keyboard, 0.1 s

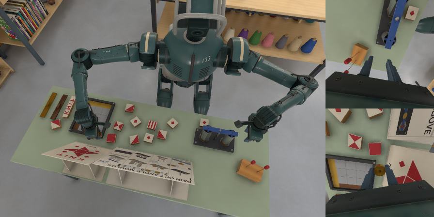R -345 992 376, 0 100 -1, 15 -1 -99, 30. L 383 907 334, 0 100 -1, 22 1 98, 38. Base. Camera 1890, -1 88 47, 100 1 0

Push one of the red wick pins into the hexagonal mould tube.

R> x30 B -1 11 0.0
